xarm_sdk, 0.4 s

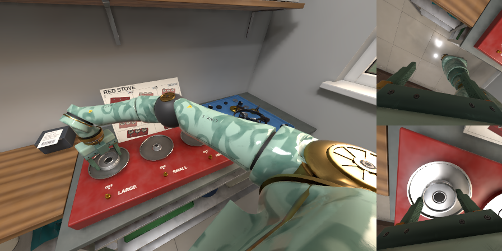R 575 -4 93, 0 1 -100, 22 -98 -1, 79. L 357 354 295, 0 0 -100, 0 -100 0, 110. Base. Head -41 40. Camera 128 -55 532, 58 -50 -64, -65 -76 0
right.set_servo_cartesian([575.2, -4.5, 93.2, -179.7, -0.2, 12.8])
right.set_gripper_position(612)
left.set_servo_cartesian([357.2, 354.2, 294.5, 180.0, 0.0, 0.1])
left.set_gripper_position(850)
base.move(0.0, 0.0, 0.0)
head.move(-40.6, 39.9)

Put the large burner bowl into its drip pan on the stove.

right.set_servo_cartesian([575.0, -5.2, 91.7, -179.6, -0.1, 12.7])
right.set_gripper_position(728)
left.set_servo_cartesian([357.4, 354.1, 294.4, 180.0, 0.0, 0.1])
